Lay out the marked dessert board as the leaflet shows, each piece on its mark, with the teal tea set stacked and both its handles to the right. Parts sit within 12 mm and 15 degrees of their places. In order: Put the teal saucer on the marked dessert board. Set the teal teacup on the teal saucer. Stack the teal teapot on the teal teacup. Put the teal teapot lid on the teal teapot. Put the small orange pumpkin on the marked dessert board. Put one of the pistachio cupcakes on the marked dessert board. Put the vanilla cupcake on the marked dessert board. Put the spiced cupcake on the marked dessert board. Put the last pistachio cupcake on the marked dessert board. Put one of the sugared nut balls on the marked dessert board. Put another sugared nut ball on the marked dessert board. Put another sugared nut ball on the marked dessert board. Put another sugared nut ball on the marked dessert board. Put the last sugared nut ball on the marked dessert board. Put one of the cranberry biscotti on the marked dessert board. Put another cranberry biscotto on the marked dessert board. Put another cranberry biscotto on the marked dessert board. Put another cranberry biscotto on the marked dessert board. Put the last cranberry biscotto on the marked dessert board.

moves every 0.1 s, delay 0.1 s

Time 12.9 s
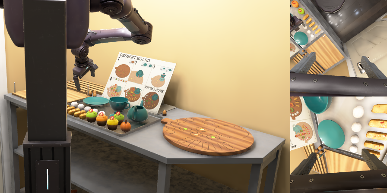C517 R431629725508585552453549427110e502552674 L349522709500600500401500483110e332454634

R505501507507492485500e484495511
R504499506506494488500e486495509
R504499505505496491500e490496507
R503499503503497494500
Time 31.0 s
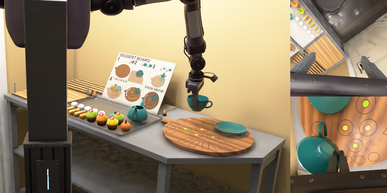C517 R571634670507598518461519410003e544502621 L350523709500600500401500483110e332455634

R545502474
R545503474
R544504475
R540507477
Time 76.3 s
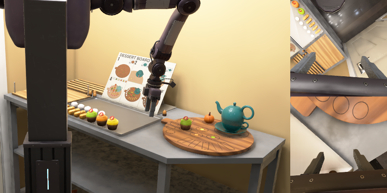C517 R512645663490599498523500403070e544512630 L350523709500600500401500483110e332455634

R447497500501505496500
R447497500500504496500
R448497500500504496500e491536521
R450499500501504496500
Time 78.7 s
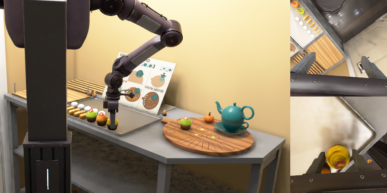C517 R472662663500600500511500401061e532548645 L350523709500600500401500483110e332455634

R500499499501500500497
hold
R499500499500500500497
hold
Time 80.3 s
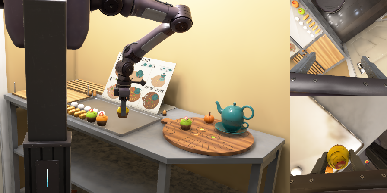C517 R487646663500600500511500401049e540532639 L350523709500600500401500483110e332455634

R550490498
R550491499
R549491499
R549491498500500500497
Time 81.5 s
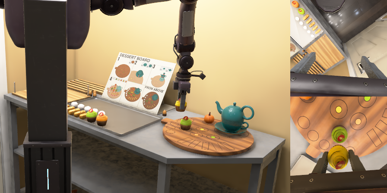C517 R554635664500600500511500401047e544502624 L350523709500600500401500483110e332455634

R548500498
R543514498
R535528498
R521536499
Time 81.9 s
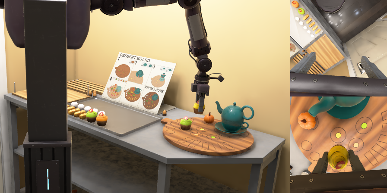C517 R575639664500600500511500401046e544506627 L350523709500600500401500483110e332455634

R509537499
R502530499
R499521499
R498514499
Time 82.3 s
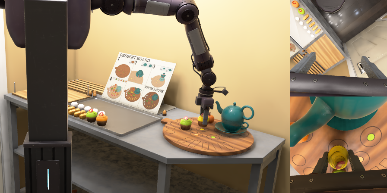C517 R579654664500600500511500401045e543522633 L350523709500600500401500483110e332455634

R499509499500500500518
R499504499
R499501499
hold
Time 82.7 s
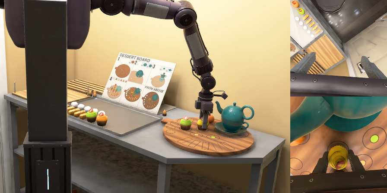C517 R579658664500600500511500401045e542527634 L350523709500600500401500483110e332455634

hold
hold
hold
hold
R499484499
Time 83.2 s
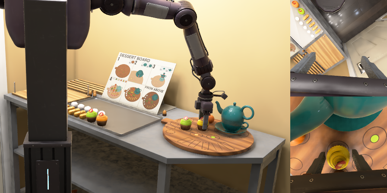C517 R579658664500600500511500401063e542527634 L350523709500600500401500483110e332455634

R497469499
R487462500
R472465501500500501506
R458476503500500502500
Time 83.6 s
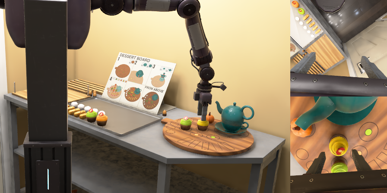C517 R575645665500600500511500401063e544516631 L350523709500600500401500483110e332455634

R449489504500500504500
R446496505500500504500
R445499505499500504500
R445500504499500504500
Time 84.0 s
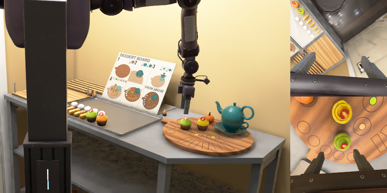C517 R553641666495600500511500401069e544507627 L349523709500600500401500483110e332455634

R445500505500500503500
R445500504500500503500
R445500504500500504500
R445500505500500504500
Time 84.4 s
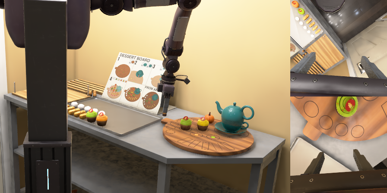C517 R528641668490600499511500401069e544508628 L350523709500600500401500483110e332455634

R445500505500500503500
R445500505499500503500
R445500504499500503500
R445500505500500503500
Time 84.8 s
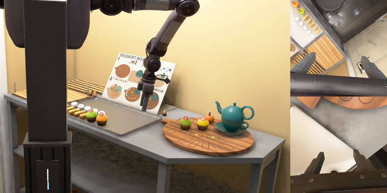C517 R504641670485599498511500401069e544515631 L350523709500600500401500483110e332455634

R445500505500500504500
R445500505500500504500
R446500504500500503500e490529520
R447501504500500503500
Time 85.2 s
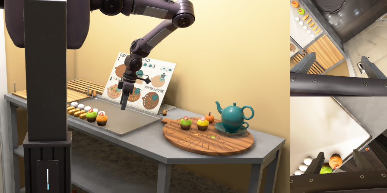C517 R480642672480598498511500401069e542526637 L350523709500600500401500483110e332455634

R449503505500500503500
R460508503
R473511502500500501500
R486508500
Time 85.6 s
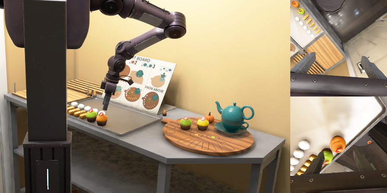C517 R461644674477597497511500401069e536539645 L349523709500600500401500483110e332455634

hold
hold
hold
R499512499
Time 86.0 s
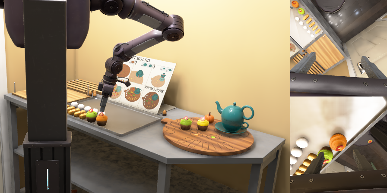C517 R458646674476597497511500401069e534542647 L350522709500600500401500483110e332455634

R499525499500499500500
R500529498
R500526498500500500497
R499519499
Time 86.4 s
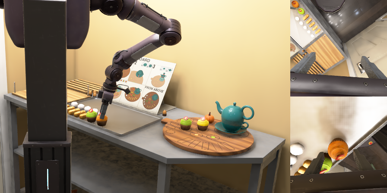C517 R458656674476597497512500401069e531547647 L349523709500600500401500483110e332455634

R500512499
R500506499501500500500
hold
R499500499500500500497
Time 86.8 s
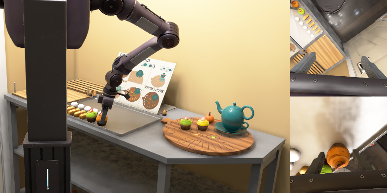C517 R458661674476597497512500401066e529550647 L350523709500600500401500483110e332455634

hold
R499499499500500500497
hold
R500499499501500500497
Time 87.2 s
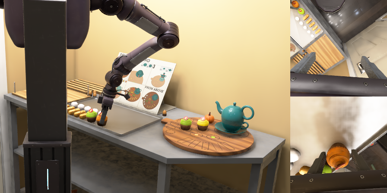C517 R458661674476597497512500401060e529550647 L350523709500600500401500483110e332455634

hold
R500500499500500500497
hold
R499499499500500500497
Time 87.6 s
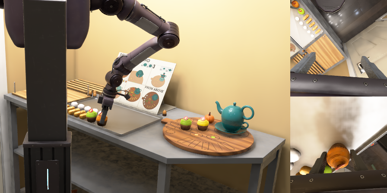C517 R458662674476597497512500401054e530550647 L350523709500600500401500483110e332455634

hold
hold
R500499499500500500497
hold
hold
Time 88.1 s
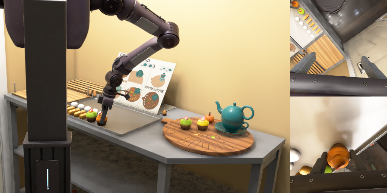C517 R458661674476597497512500401052e530550647 L350523709500600500401500483110e332455634

R502487498
R507474497500500500497
R522472493
R537477489
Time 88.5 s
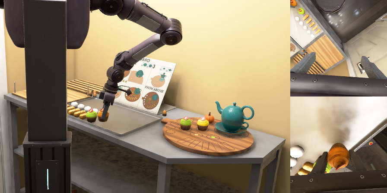C517 R460656673476597497512500401050e532546646 L350523709500600500401500483110e332455634

R546484486
R550491485
R551494485500500500497
R550495485
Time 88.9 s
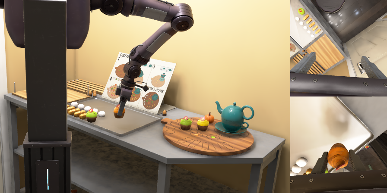C517 R482648668476597497512500401049e541530638 L350522709500600500401500483110e332455634

R550495486
R551495486
R551495485
R551495485
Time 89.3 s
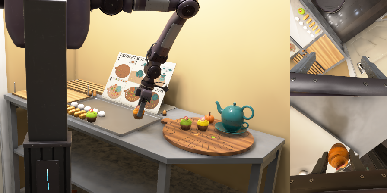C517 R505646662476597497512500401048e544516631 L350523709500600500401500483110e332455634

R550495485500500500497
R550495485
R550495486e500492493
R551495485
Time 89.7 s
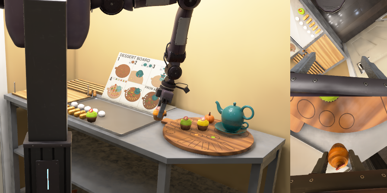C517 R528645657476597497512500401047e544508628 L350523709500600500401500483110e332455634

R551495486
R550496484
R550498485
R549503486
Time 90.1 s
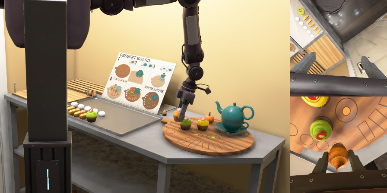C517 R552643651475597497512500401046e544506627 L350523709500600500401500483110e332455634

R542514488
R533523490
R518525493
R506521497
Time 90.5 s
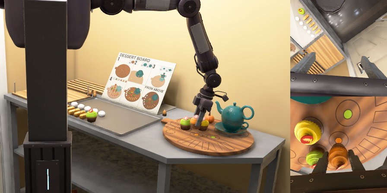C517 R569651647475597497512500401046e544516630 L350523709500600500401500483110e332455634

R500515498
R499510499501500499518
R499505499
hold
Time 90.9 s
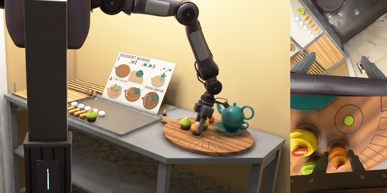C517 R570657647475597497512500401046e543524631 L349523709500600500401500483110e332455634

hold
hold
hold
hold
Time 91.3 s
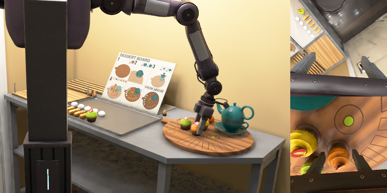C517 R570657647476597498512500401064e543524632 L350523709500600500401500483110e332455634

hold
R499484499
R497470500
R488463503500502500500
R474464507500504500500
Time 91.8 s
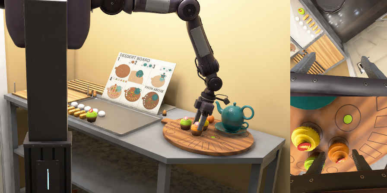C517 R570653647476597498512501401064e544517630 L350523709500600500401500483110e332455634

R461475511500506500500
R452488514500508501506
R449496516500509501500
R449500516500509500500
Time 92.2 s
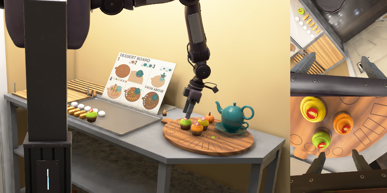C517 R554640652476597500503501400064e544503626 L349523709500600500401500483110e332455634

R449501516500509500500
R449501515500510501500
R448500516500510501500
R448500515500509500500
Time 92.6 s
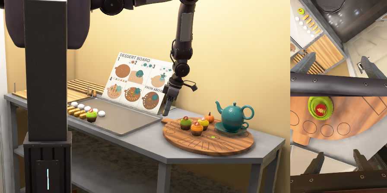C517 R531641659476597503488500401070e544503626 L350523709500600500401500483110e332455634

R449501516500509500500
R449501516500509500500
R449500516500509500500
R449500515500509500500
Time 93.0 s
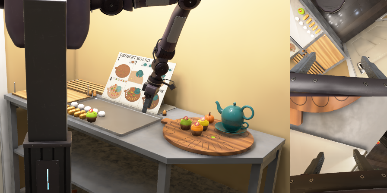C517 R508641666477597507474500404070e544509628 L349523709500600500401500483110e332455634

R449501516500509500500
R449501516500509500500
R448501515500510500500
R448500515500510500500e490535523
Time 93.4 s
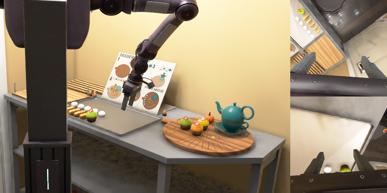C517 R485642673478597510460500408070e543521634 L350523709500600500401500483110e332455634

R449500516500509500500
R449501517500509500500
R450502515500509500500
R452503514501508500500
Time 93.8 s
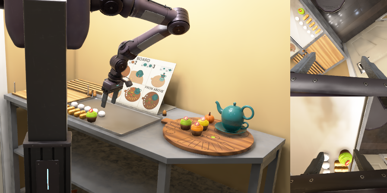C517 R462643680479597513447499415070e537537644 L350523709500600500401500483110e332455634

R462506511501506500500
R473508506500504500500
R486505503
R496501500500501500500
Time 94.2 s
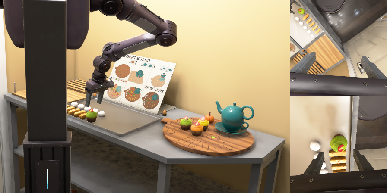C517 R446645684480597515439500421070e527550653 L349523709500600500401500483110e332455634

hold
hold
hold
hold
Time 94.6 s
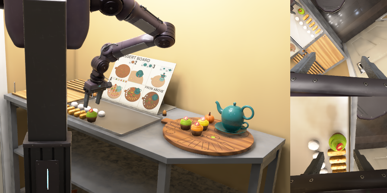C517 R444646685481597515438500422070e526551653 L350522709500600500401500483110e332455634

R500513499
R500526499
R500529499
R500526499500500500497
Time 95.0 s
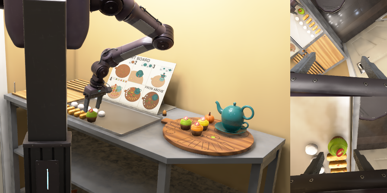C517 R444653685481597515438500422070e524553653 L349523709500600500401500483110e332455634

R500519498
R500512499e495503504
R500506499
R499502500
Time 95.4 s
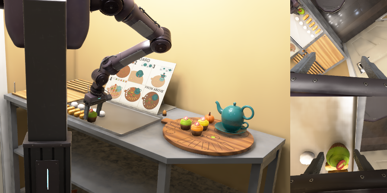C517 R444661685481597515438500422069e522556653 L349523709500600500401500483110e332455634

R500500499500500500497
hold
R500499499500500500497
hold
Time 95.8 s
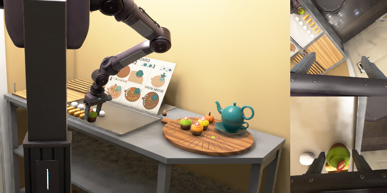C517 R444662685481597515438500422061e522557653 L349523709500600500401500483110e332455634

R499500499501500499497
hold
R500499499500499500497
hold
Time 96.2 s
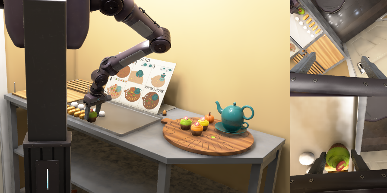C517 R444662685481597515438501422058e521557653 L349523709500600500401500483110e332455634

R500499499500500500497
hold
hold
hold
R500500499500500500497
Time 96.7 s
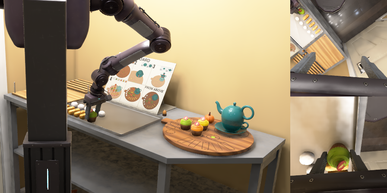C517 R444662685481597515438500421053e522557653 L349523709500600500401500483110e332455634

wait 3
R500500499500500500497
R500494499
R502482498
R511473496
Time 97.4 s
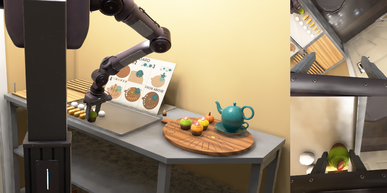C517 R444661685481597515439500421050e522556653 L349523709500600500401500483110e332455634

R526472490500500500497
R539476486
R545483484
R548489484
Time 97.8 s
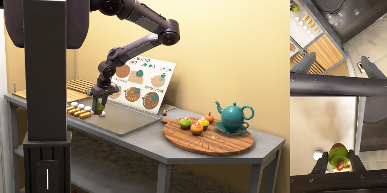C517 R455649682481597515438500421048e532545648 L349523709500600500401500483110e332455634

R549492483
R548493483500500500497
R548494483
R549493483
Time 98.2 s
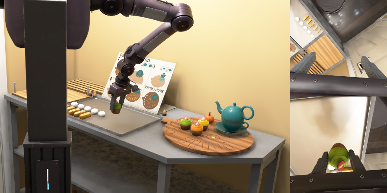C517 R474646676481597515438500421047e541528637 L350522709500600500401500483110e332455634

R549493483
R548493483
R549493483
R549493484
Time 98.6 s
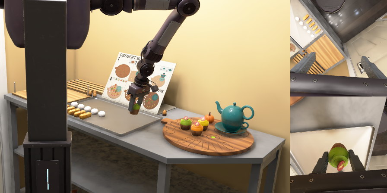C517 R499643669481597515438500421046e544512629 L350523709500600500401500483110e332455634

R549493483
R549493483e498483491
R548493483e498486491
R548492483e498488494
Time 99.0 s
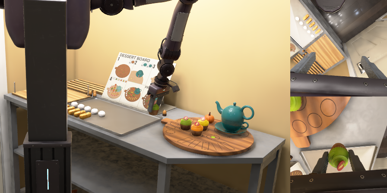C517 R519640663481597514439500421046e544502625 L350523709500600500401500483110e332455634

R549492482e498490497
R549493483e499495498
R548493483
R549492484
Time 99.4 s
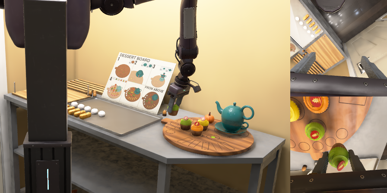C517 R544637655481597515439500421046e543497623 L350523709500600500401500483110e332455634

R549493483
R548494483
R548496482
R547504483
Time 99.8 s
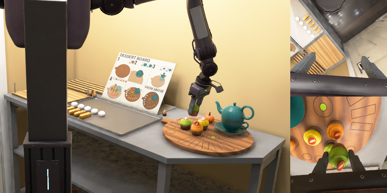C517 R567634649481597515439500421046e543499623 L350523709500600500401500483110e332455634

R543517485501501499500
R534528488
R521534494500500499500
R509535499
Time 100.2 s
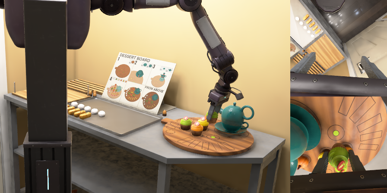C517 R586641643481597515438500422046e545515627 L350522709500600500401500483110e332455634

R500530499
R497522497
R498514498
R499509498501500500514
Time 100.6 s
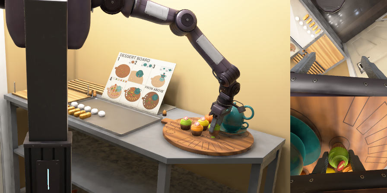C517 R588654643481597515438500421046e541536629 L350523709500600500401500483110e332455634

hold
hold
hold
hold
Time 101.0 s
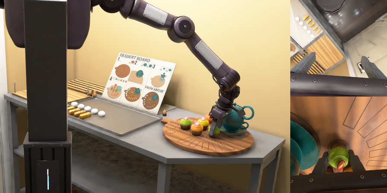C517 R588657642481597515438500421046e540541627 L350522709500600500401500483110e332455634

hold
hold
hold
hold
